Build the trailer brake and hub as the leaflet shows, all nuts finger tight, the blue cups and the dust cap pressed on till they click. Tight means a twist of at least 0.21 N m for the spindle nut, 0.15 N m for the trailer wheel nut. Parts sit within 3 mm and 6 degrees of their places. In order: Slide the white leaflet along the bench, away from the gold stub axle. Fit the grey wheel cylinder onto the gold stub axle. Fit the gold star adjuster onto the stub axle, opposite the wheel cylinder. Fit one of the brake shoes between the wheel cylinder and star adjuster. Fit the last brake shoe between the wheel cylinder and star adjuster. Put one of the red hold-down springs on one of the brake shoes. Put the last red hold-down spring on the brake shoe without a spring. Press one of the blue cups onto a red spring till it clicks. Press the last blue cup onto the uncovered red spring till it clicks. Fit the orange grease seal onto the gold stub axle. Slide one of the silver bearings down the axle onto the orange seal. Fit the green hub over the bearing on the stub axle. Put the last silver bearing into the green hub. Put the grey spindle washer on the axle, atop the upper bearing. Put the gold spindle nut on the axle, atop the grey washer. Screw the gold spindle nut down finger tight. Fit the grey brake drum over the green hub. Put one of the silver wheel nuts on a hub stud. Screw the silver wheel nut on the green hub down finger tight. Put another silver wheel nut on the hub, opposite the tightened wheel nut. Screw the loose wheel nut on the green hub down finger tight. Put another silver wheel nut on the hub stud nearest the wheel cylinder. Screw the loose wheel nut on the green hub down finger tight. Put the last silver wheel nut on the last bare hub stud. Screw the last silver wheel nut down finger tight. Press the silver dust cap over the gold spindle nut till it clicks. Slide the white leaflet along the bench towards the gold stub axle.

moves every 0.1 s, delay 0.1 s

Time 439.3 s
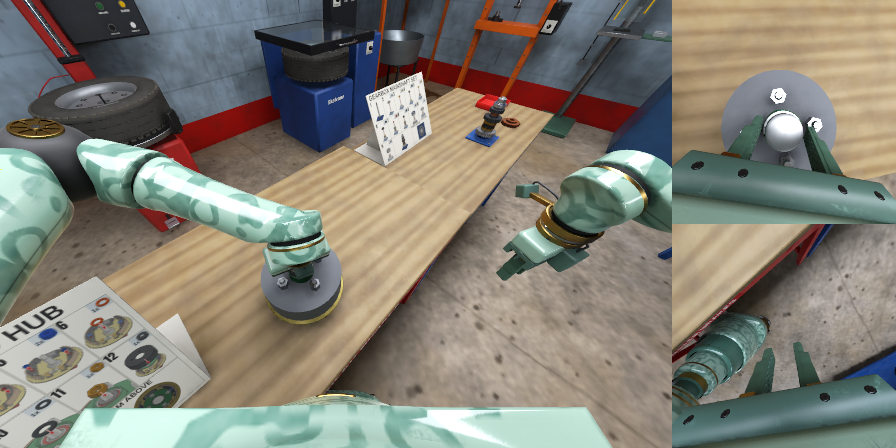C549 R589599305500600500593500538027e639535254 L481610315486593534591498541058e421537305 E500550

L500488500
L500483499
L500483499
L500487500
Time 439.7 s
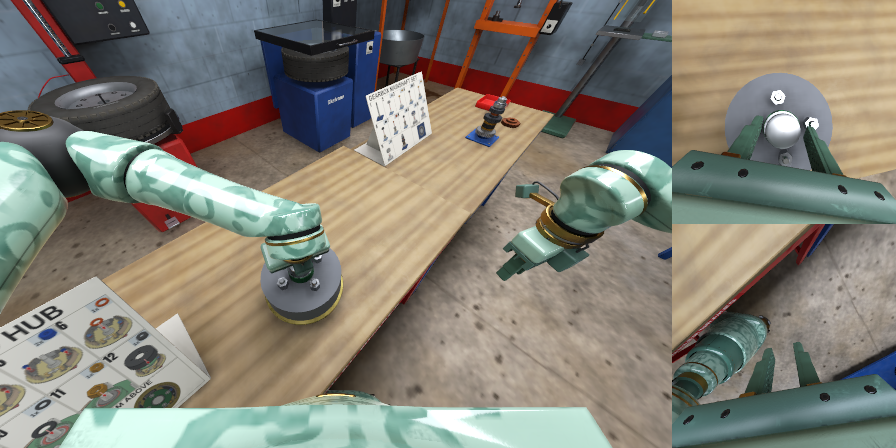C549 R589599305500600500593500538027e639535254 L481606315486593534591499541058e420534305 E500550

L500494500
hold
hold
B497498499
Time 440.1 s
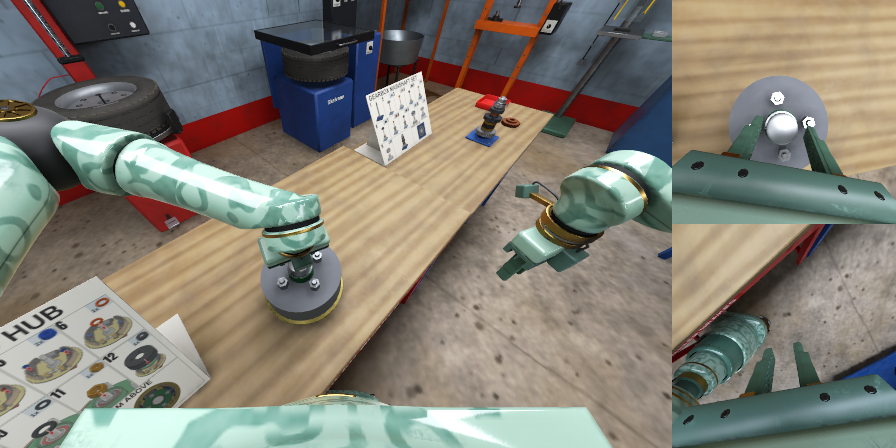C549 R589599305500600500593500538027e639535254 L481602315486593534591499541058e420532305 E500550

B490493499
B482486498
B475481498
B473479498
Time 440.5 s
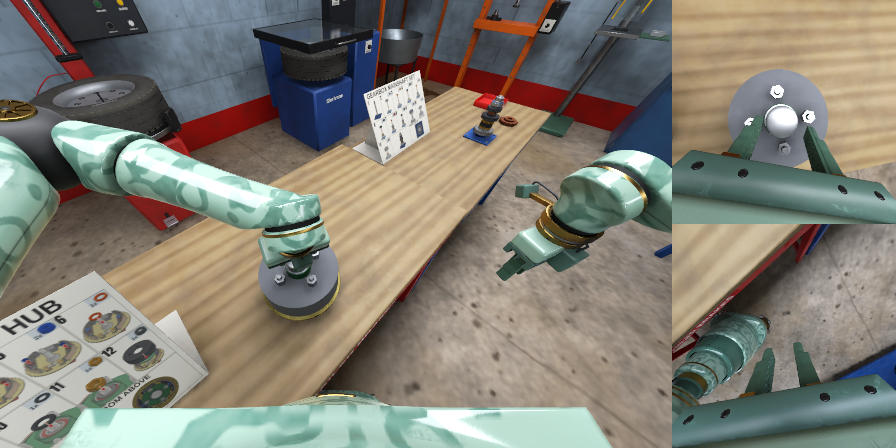C549 R589599305500600500593500538027e640535253 L481603315486593534591499541058e420532304 E500550

B475481498
L499500501 B482486499
hold
hold
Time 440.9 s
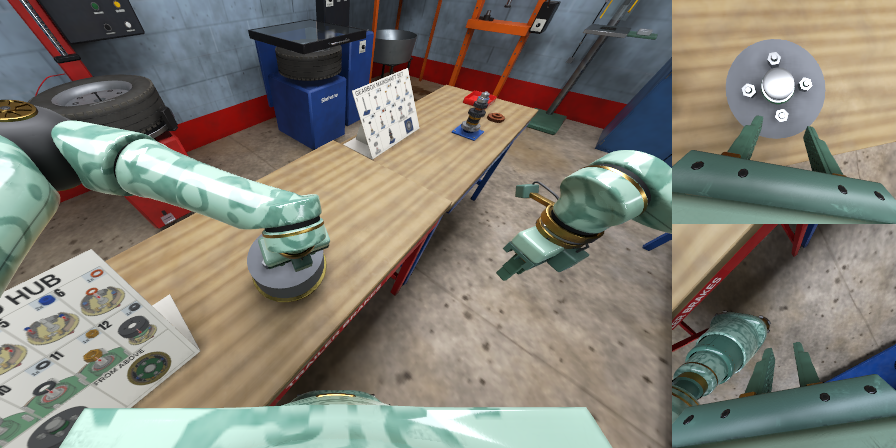C549 R589599306500600500593500538027e639535254 L481602315486593534591499541058e420532305 E500550

hold
hold
hold
hold
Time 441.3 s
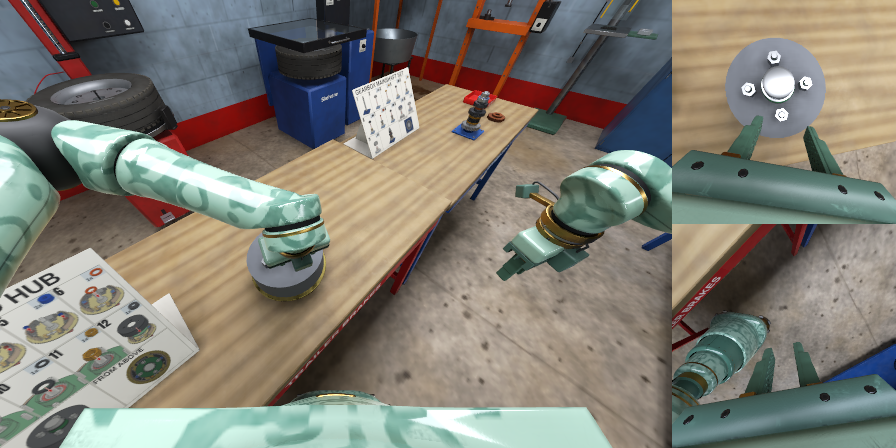C549 R589599305500600500593500538027e640535254 L481602315486593534591499541058e420532304 E500550

hold
hold
hold
hold
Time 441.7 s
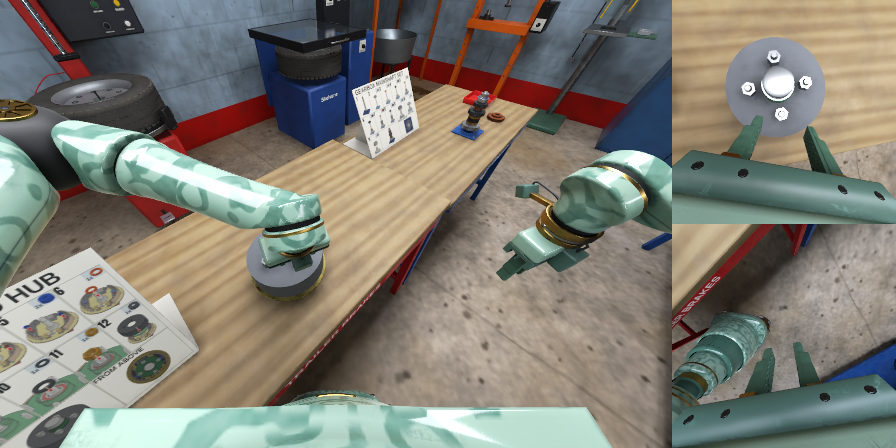C549 R589599305500600500593500538027e639535254 L481602315486593534591499541058e420532305 E500550

L484493496498492495482
L468487493495484490500
L456483491493478487500
L451482489492475486500
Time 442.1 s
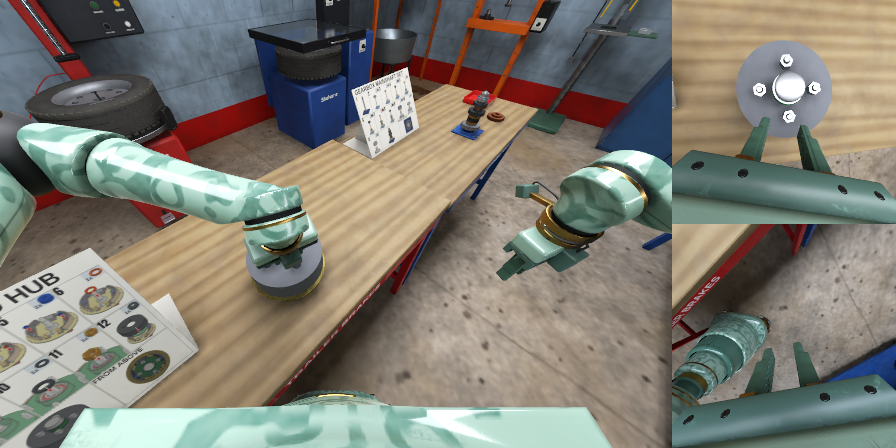C549 R589599305500600500593500538027e639535254 L475600314489595530586494551040e410533301 E500550

L450480489491473487500
L451479489490473488500
L451480489489473490500
L450480489488473491500
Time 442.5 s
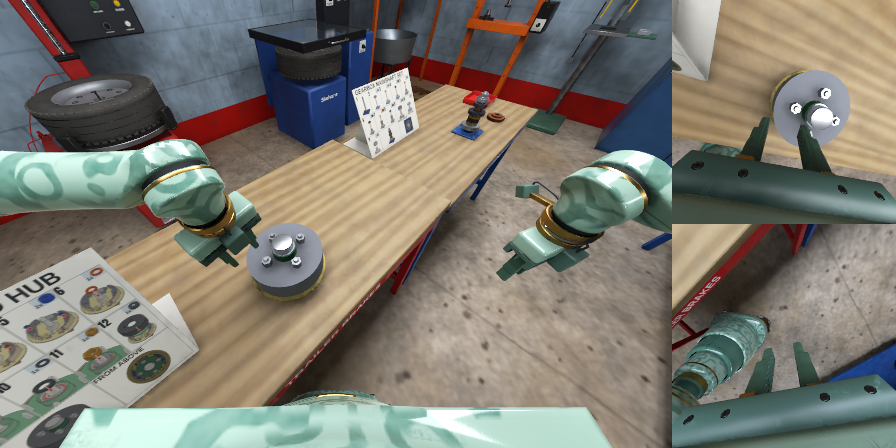C549 R589599305500600500593500538027e639535254 L457592310498598518563487577040e385535282 E500550

L450479489488473491500
L450479489487473492500
L450479489486473493500
L450479489485473494500
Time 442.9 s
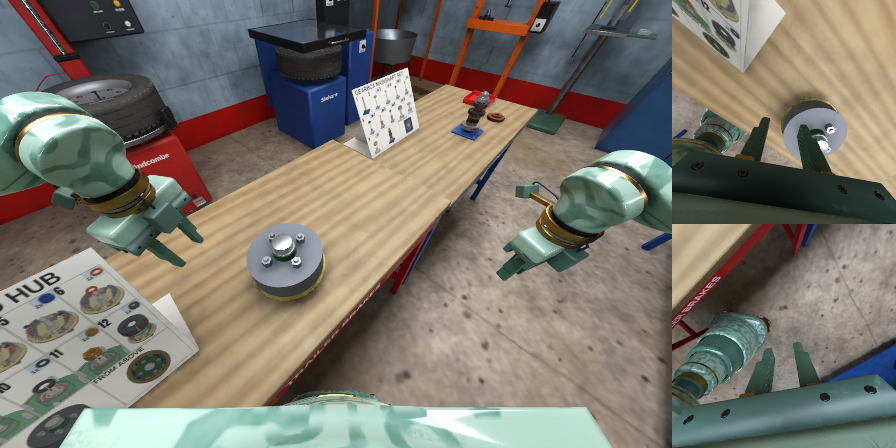C549 R589599305500600500593500538027e639535254 L437584305509600503527495596040e371534260 E500550

L450478489485473496500
L450479489484474497500
L450481489483474498500
L449484489482473499500
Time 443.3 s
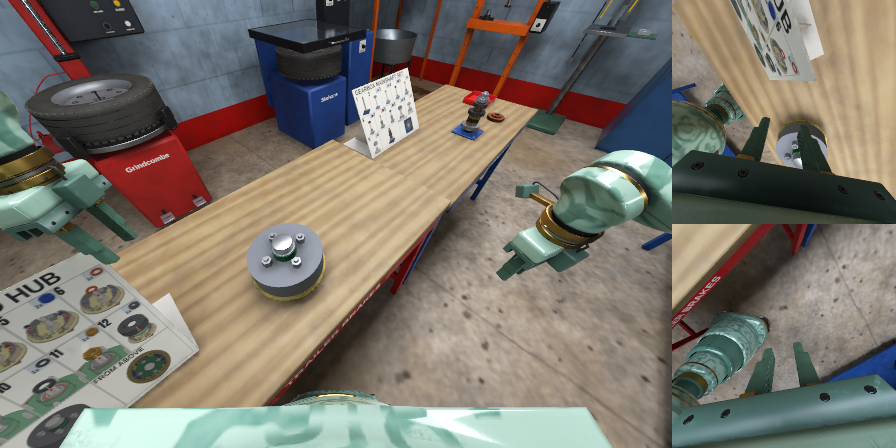C549 R589599305500600500593500538027e639535254 L413574300521597486484518597040e366534245 E500550

L448492489481473500500
L449499489480474501500
L455504490482478501500
L465506492486483502500
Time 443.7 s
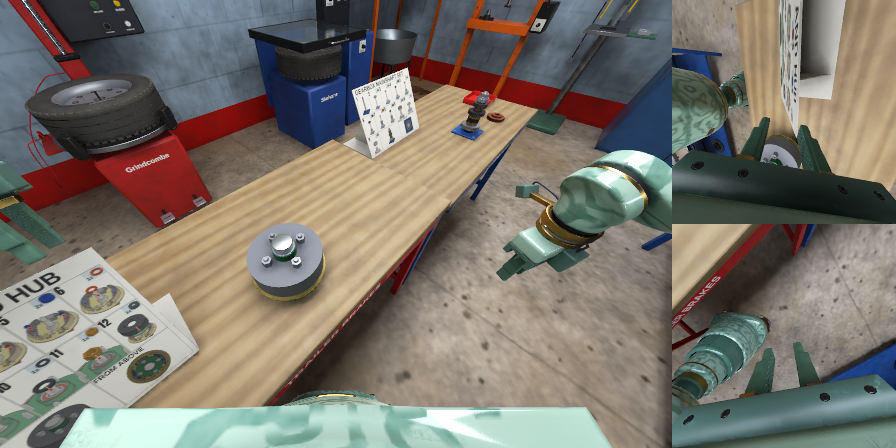C549 R589599305500600500593500538027e639535254 L392570295532590471450542576040e366534240 E500550

L481505495492491502500
L494502498497497501500
L499500500
hold
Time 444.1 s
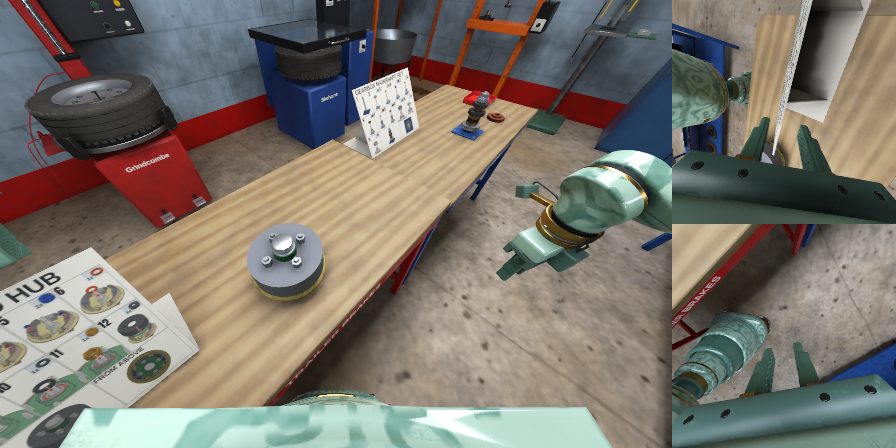C549 R589599305500600500593500538027e639535254 L382571293536586465439550561040e366534240 E500550

hold
L505511496
L509522491
L511526489
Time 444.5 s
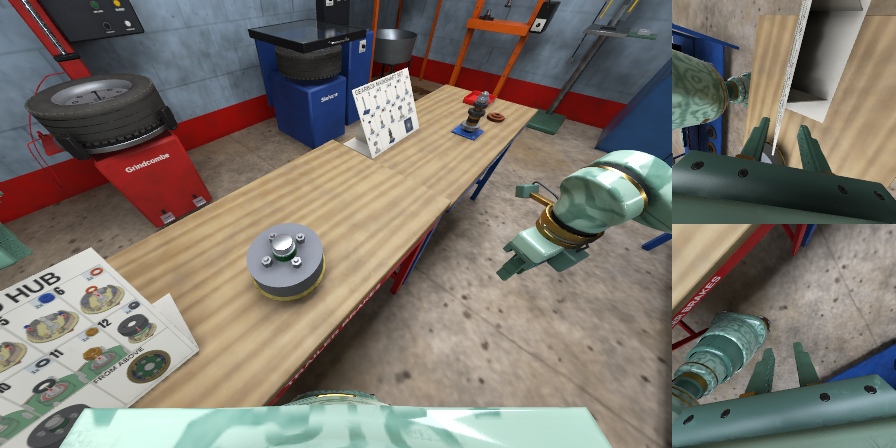C549 R589599305500600500593500538027e639535254 L383573292536586465439550561040e366535240 E500550

L510522491500500500500
L506513494
L502504498
hold
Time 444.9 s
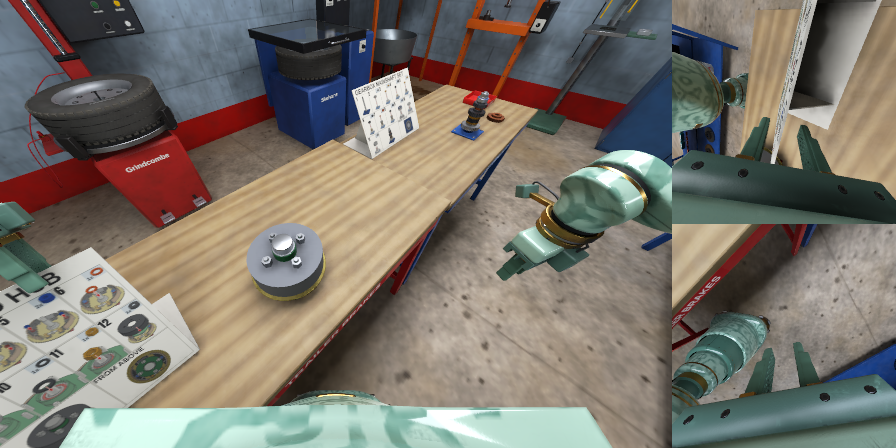C549 R589599305500600500593500538027e639535254 L387582289536586464439550561040e365536236 E500550

L500499500500500500460
hold
hold
hold
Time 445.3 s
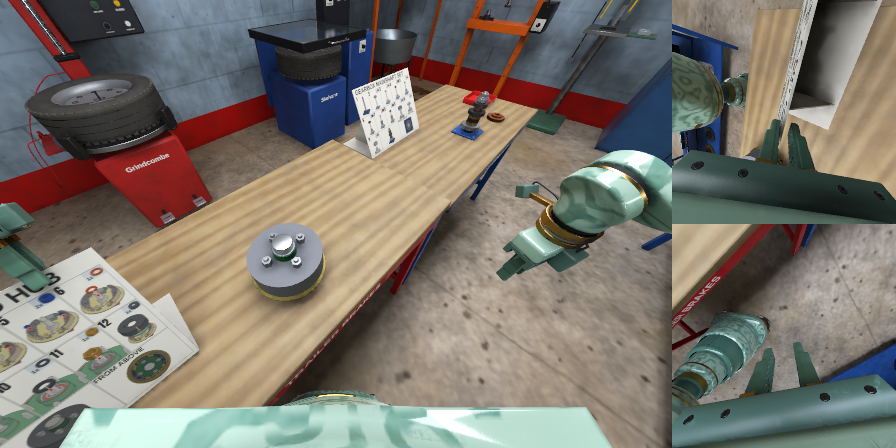C549 R589599305500600500593500538027e639535254 L387582289536586464439550561013e365536236 E500550

hold
hold
L505499505
L511497511
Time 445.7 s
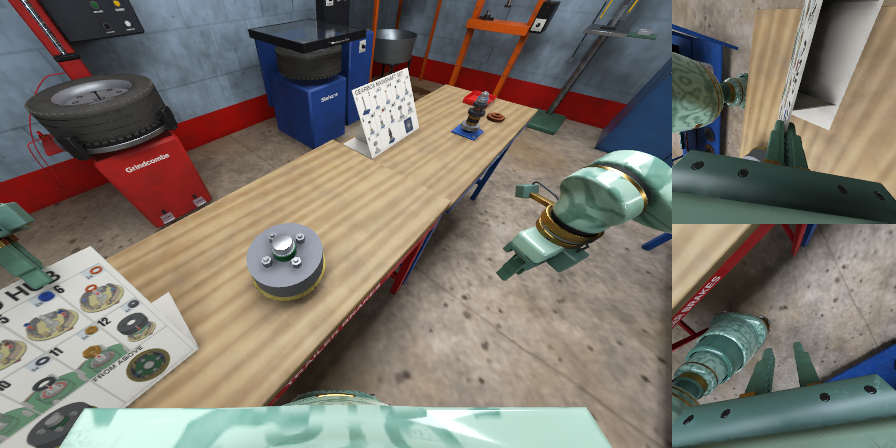C549 R589599305500600500593500538027e639535254 L387582289535586464439550561003e365536236 E500550

L518497517
L521498520
L523499522e504498525
L523499522e505496525
